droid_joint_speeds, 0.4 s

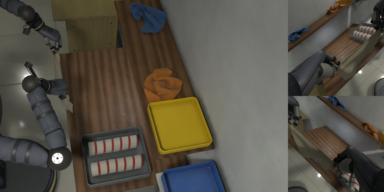R joints 86 25 -66 132 64 -98 86, 393 9 1178, -5 17 -98, 96 26 0, 0, tips 14 50 123, 22 56 127, 4 54 126, -12 46 119, -27 49 110. L joints 0 98 17 137 94 -61 41, 393 259 1179, -5 -16 -99, -97 25 0, 0, tips 16 -56 118, 29 -52 125, 3 -51 124, -12 -48 122, -27 -51 109. Torso joints 778. Base. Camera 449 -817 2424, 23 50 -84, 96 -23 12

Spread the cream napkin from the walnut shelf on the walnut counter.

[0.01, 0.00, 0.00, 0.02, 0.01, -0.01, 0.02, 1.00, 0.000, 0.000, 0.000, 0.000, 0.000, 0.000, 0.000, 0.000, 0.000, 0.000, 0.000, 0.000, 0.000, 0.000, 0.000, 0.04, -0.04, 0.00, 0.02, -0.01, -0.05, 0.01, 1.00, 0.000, 0.000, 0.000, 0.000, 0.000, 0.000, 0.000, 0.000, 0.000, 0.000, 0.000, 0.000, 0.000, 0.000, 0.000, 0.000, 0.000, 0.000, 0.000]
